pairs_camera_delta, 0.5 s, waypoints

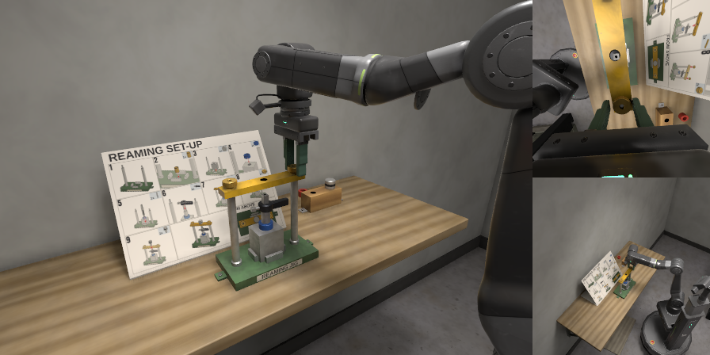R 67 -23 668, 4 94 35, -45 -30 84, 40. Base. Camera 435, -4 -94 -35

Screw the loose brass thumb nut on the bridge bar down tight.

position x=-1 y=+3 z=+0 rotation rx=-2.5 ry=-56.6 rz=-21.1 | base forward=+0 left=+0 turn_left=+0.0
